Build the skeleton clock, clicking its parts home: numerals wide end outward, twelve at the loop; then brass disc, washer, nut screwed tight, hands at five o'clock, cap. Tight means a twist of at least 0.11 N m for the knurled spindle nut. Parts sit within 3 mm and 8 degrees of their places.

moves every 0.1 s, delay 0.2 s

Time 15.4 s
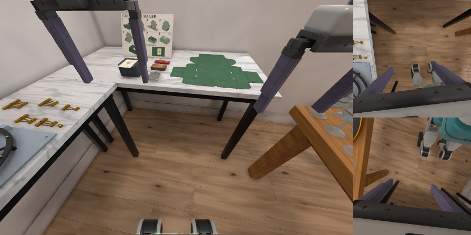C546 R563547301500600500400500500128e610482243 L462537317500600500600500500128e405483269 E500546

R499500501 B523502579
B524502581
L500500499 B524502582
B524502583
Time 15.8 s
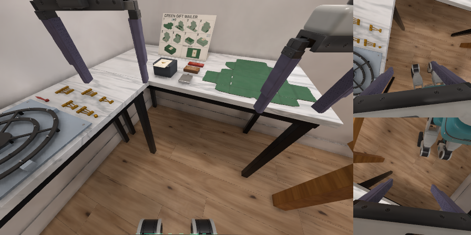C546 R563547302500600500400500500128e609482248 L462537317500600500600500500128e403483268 E500546

B524502583
B525501583
B525501583
B524502582
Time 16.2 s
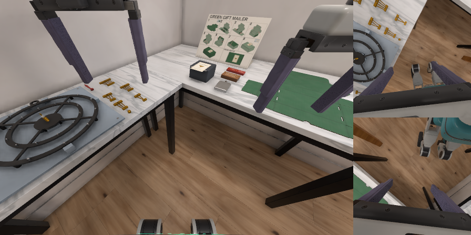C546 R563547302500600500400500500128e609482248 L462537317500600500600500500128e403483268 E500546

B523502580
B523502578
B523502576
B522501574
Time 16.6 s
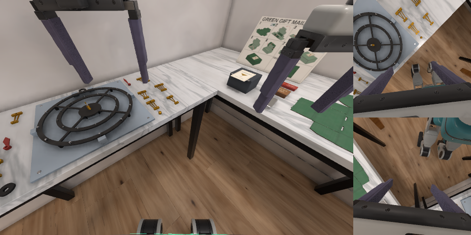C546 R563547302500600500400500500128e609482247 L462537316500600500600500500128e404483268 E500546

B521501571
B519501567
B518501563
R500500499 L500500500 B518501560
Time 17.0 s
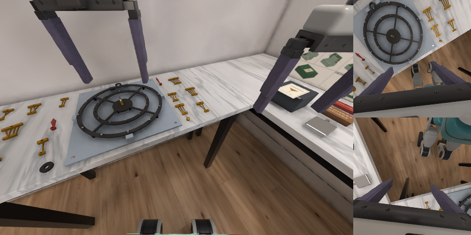C546 R563547302500600500400500500128e609482247 L462537316500600500600500500128e404483268 E500546

B517501556
B515501551
B513501545
B512501540
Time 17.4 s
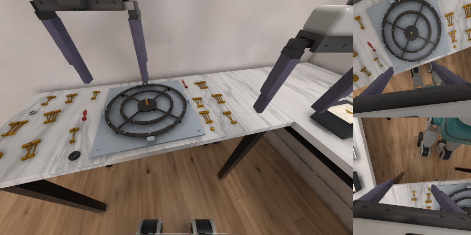C546 R563547301500600500400500500128e609482245 L462537317500600500600500500128e404483268 E500546

R501500500 B510500535
B509500530
L501500500 B507500524
B505500518
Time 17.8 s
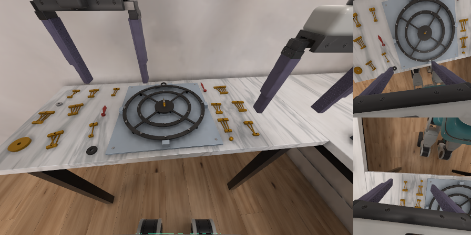C546 R563547301500600500400500500128e610482244 L462537317500600500600500500128e405483269 E500546

R500500499 B504500513
B502500507
L501500500
hold
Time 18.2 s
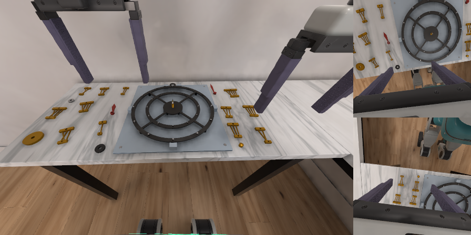C546 R563547301500600500400500500128e610482243 L463537317500600500600500500128e405483270 E500546

hold
hold
B501500500
B509500500
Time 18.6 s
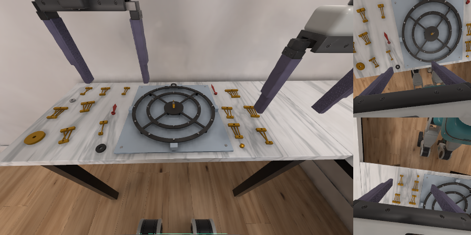C546 R563547301500600500400500500128e610482242 L463537317500600500600500500128e406483270 E500546

B524500500
B540500500
B549500500
B549500500
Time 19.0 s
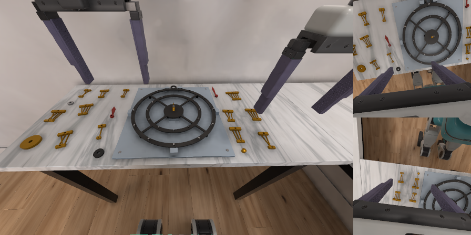C546 R563547301500600500400500500128e610482243 L463537317500600500600500500128e406483270 E500546

B542500500
B530500500
B513500500
hold
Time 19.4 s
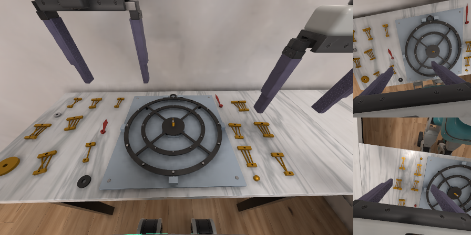C546 R563547301500600500400500500128e610482242 L463537317500600500600500500128e406483269 E500546

hold
hold
hold
hold
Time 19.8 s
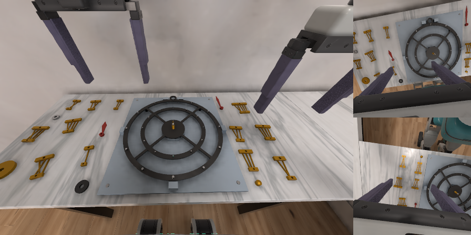C546 R563547301500600500400500500128e610482242 L463537317500600500600500500128e406483270 E500546

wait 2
R502499500500501500500
R506498500501503500500
R510497501502506501500
R513495501502508501500
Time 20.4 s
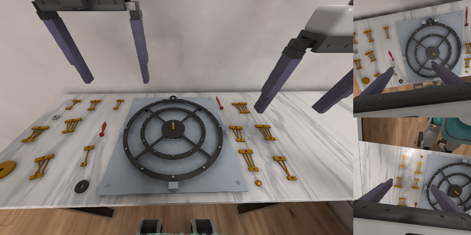C546 R564547301500600500400500501128e611482242 L463537317500600500600500500128e406483270 E500546

R517494500502510502500e507504486
R521493500503512502500e509505483
R524493499503514503500e512509482
R526494498503515504500e513511480
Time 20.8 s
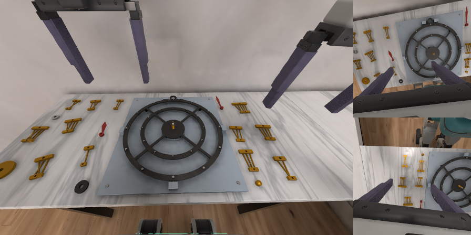C546 R570545301498600503401498512128e614484238 L463537317500600500600500500128e406483270 E500546

R528495497503517504500e514514479
R529496496503518505500e514517479
R529498495502519506500e515520479
R528500494502519508500e515523481
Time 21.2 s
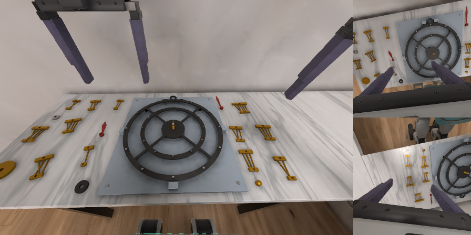C546 R583542300493599510408489538128e621491226 L463537317500600500600500500128e406483270 E500546

R526503494501519509500
R524507495500519509500
R520510496499518510500
R516513497498516511500
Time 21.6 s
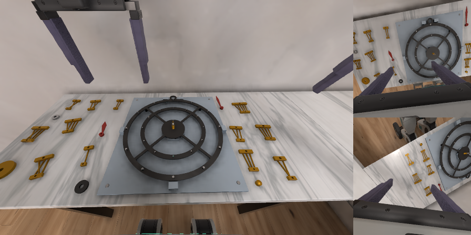C546 R595543298483597516426476563128e628504219 L463537317500600500600500500128e406483270 E500546

R511515499498515511500e512535498
R506516501496514510500e511535505
R501517504495512510500e508531510
R496517507495511509500e507532514
